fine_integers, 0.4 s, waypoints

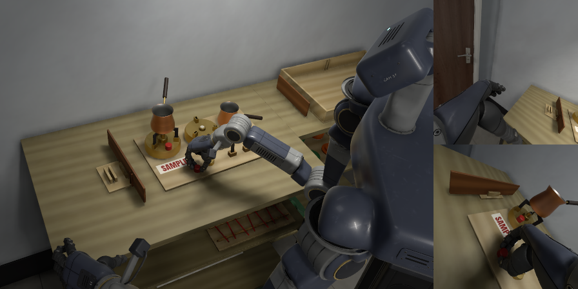R 504 -234 28, 0 0 -100, 99 -15 0, 16, tips 15 32 124, 24 63 125, 7 63 125, -10 40 63, -21 39 56. L 521 311 268, 31 -72 -62, -95 -24 -20, 96, tips 15 12 123, 21 -106 124, 4 -106 125, -13 -107 122, -28 -104 102. Base. Camera 160 736 1052, 21 -72 -67, -93 -35 8
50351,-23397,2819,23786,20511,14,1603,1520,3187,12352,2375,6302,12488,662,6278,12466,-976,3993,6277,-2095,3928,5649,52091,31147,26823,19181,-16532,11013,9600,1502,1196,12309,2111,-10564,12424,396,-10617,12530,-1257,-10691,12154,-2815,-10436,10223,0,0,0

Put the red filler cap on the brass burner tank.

50360,-23416,2971,23782,20508,14,127,1606,4166,12031,2282,5732,12335,645,5833,12313,-970,3988,5891,-2065,3932,5374,52106,31152,26815,19181,-16542,11022,9600,1501,1195,12310,2112,-10562,12425,396,-10616,12531,-1257,-10691,12154,-2815,-10435,10223,7,-3,1
